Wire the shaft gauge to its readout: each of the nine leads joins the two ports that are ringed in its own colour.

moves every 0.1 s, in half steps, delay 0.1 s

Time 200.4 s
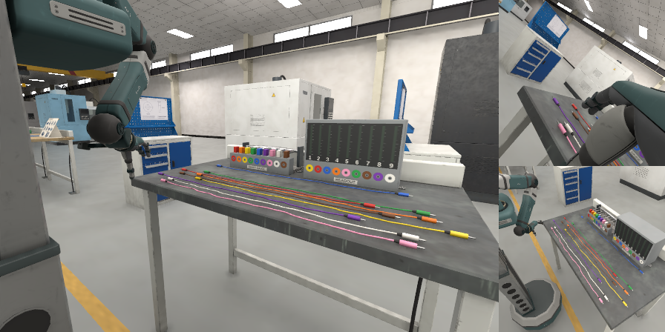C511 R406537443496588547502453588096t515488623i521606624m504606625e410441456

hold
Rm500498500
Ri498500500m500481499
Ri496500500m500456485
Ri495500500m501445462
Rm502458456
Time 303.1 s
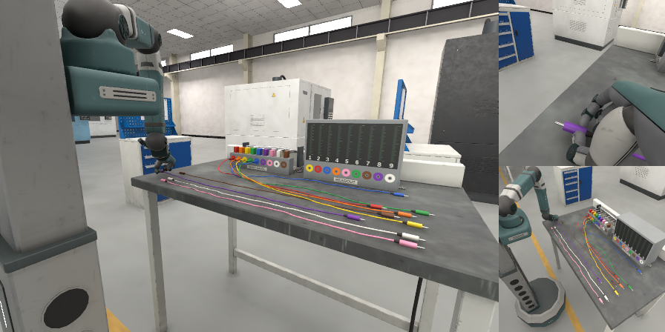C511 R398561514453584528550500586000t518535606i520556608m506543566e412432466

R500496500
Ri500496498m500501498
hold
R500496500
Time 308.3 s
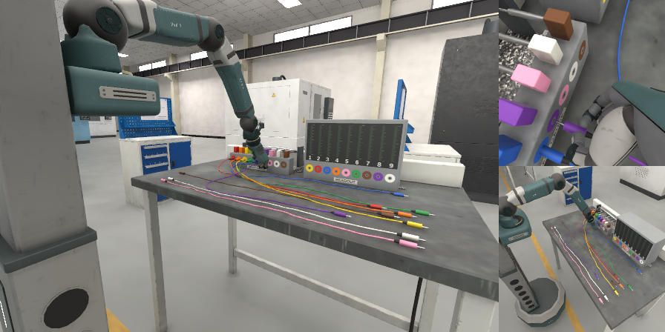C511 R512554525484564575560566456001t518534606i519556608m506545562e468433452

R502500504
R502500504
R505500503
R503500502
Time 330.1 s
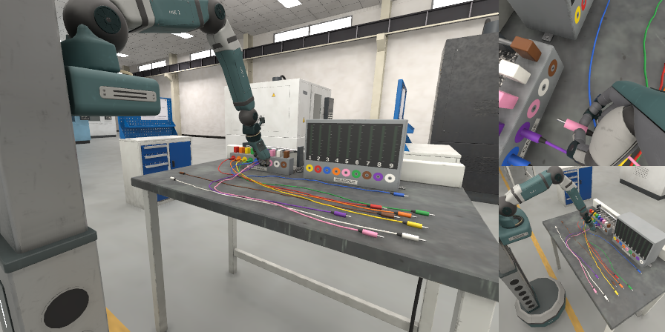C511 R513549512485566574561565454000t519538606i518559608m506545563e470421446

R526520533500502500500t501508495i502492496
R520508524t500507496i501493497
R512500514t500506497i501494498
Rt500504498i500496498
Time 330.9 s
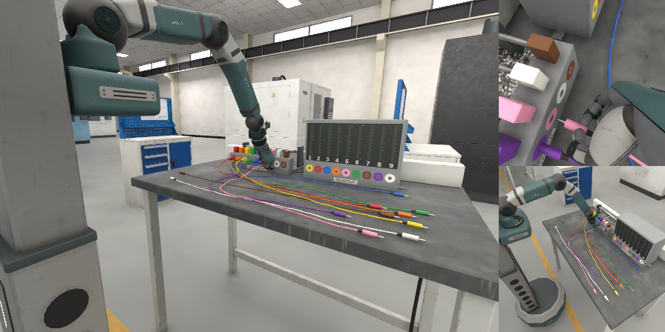C511 R518553519485566574560565453000t519538606i518559608m506545563e472432449

R505502506497490498500
R504500505
R502500504
R502500504
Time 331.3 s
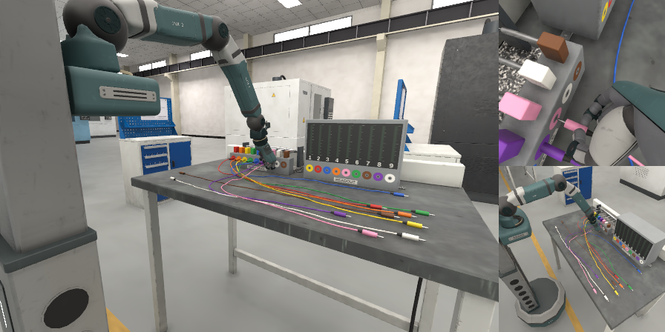C511 R519553520483568572564563456000t519538606i518559608m506545563e472433449

R504500505
hold
R502498501
R502498501
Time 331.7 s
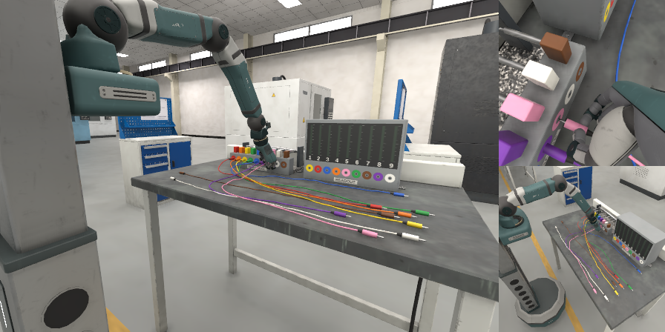C511 R520553521483568572564563456000t519538606i518559608m506545563e472434449

hold
hold
Rt501505497i501495498
Rt501509495i501492496m500500501
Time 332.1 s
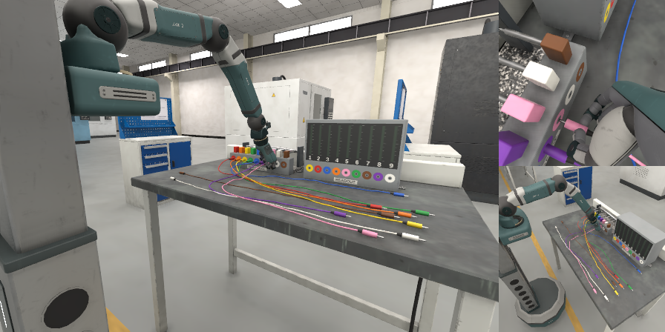C511 R520553521483568572564563456000t519538606i518559608m506545563e472434449

Rt501511493i502489494
hold
Rt501512493
R502500501m500500499
R502500504
R504500505
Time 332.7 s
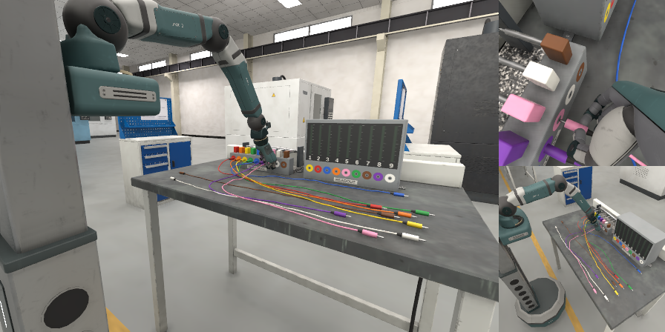C511 R520553521483568572564563456000t519538606i518559608m506545563e472434449

R503500507t502513493i502488494
R504500508t503515491i503486492
R504500508t503517489i504483490
Rt503520487i504481488
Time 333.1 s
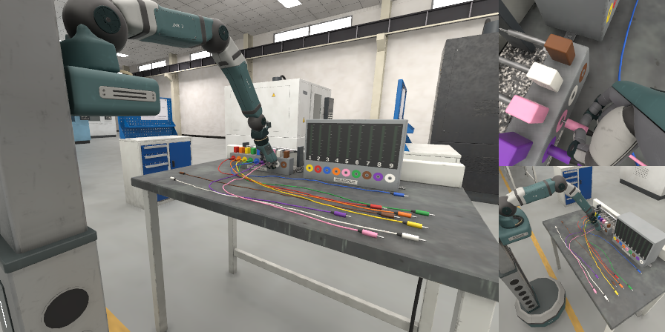C511 R520553522483568572563563456000t519538606i518559608m506545563e472435449

R504500505t504522485i505479486
Rt504524482i506477483
hold
hold
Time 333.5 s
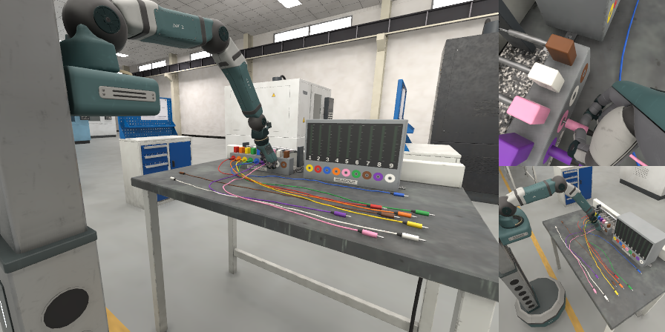C511 R521553522483568572563563456000t518539606i518559608m506545563e472435449

R504498508
R508498510
R508498513
R509498516
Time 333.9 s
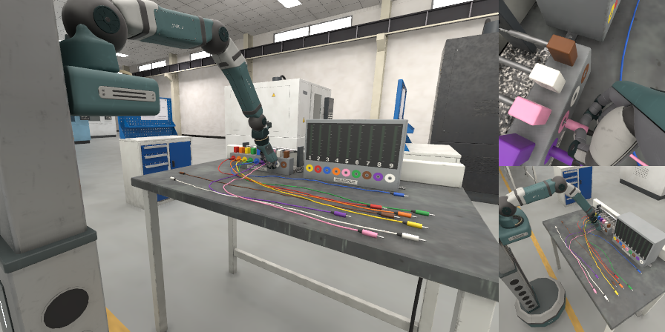C511 R521553523483568572563563456000t518539606i518559608m506545563e472436449

R510500514
R510498514
R510494517
R510494517t504523483
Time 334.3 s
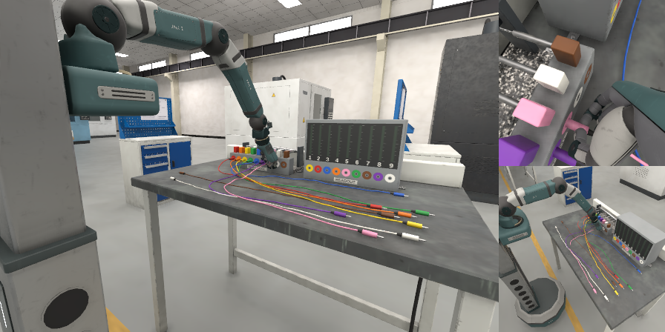C511 R521553524482568571563563455000t518539605i518559608m506545563e472437450

R509496518
R508498520
R509502518
R510502517
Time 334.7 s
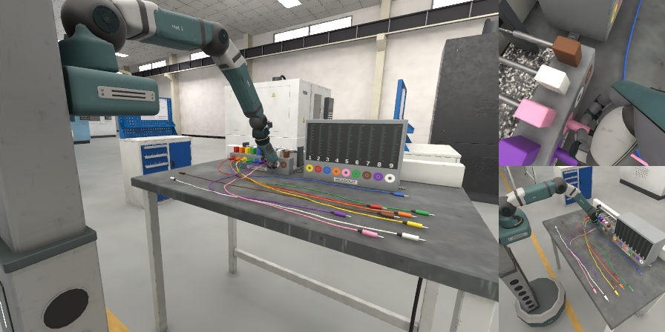C511 R522553524482568571563564455000t517539605i518560608m506545563e472438450

R512500514
Rt504518488i504481488
R509500508t501506497i501493497
R503500502t500499500i500501500
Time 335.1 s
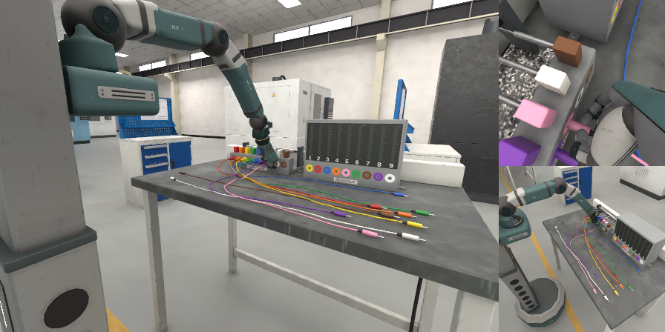C511 R522553524483568571563563455000t516539605i518559608m506545563e472438450

R500500500t501497500i500503500
Rt501495501i499506500
R497502498t501491502i499507500m500499505
Rt501491502i499504500m500499506
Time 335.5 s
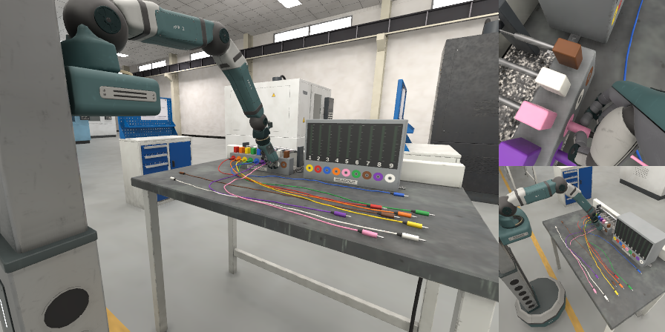C511 R522553524483567572564563456004t516535606i518563608m506545563e472437449

R498500499t501495501m500500507
Rt501499499m500500506
Rt500500499i500499500m500500505
hold
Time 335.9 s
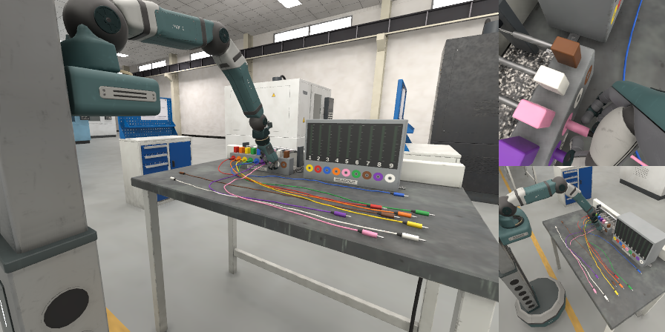C511 R522553524483568572564563456012t517529607i517566608m506544571e472437449

R500498497m500500502
R499488484500502500500
R499476470500504500500
R492468455500504500500
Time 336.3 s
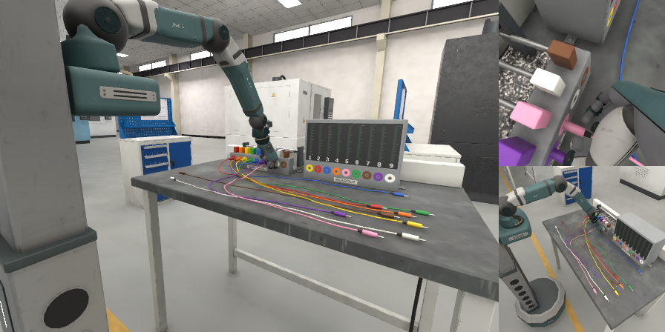C511 R522552521483568572563563455011t517528606i517566608m506544574e472435449

R481464447
R460466445500494497500
R439474448500486493500
R426486459501478488500
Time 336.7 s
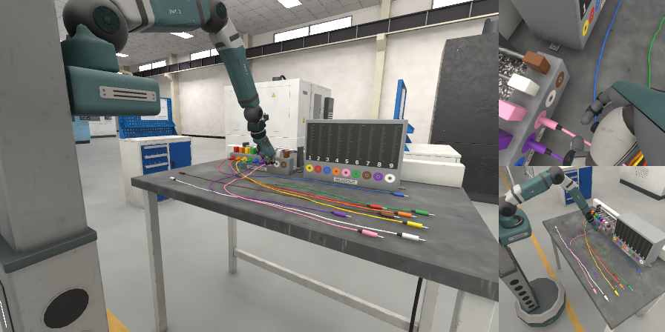C511 R515544510483568572565562457011t517528606i517566608m506544574e471421445

R423496471500472486500
R423504478500470486500
R422506482501468484500
R424506486501468484500
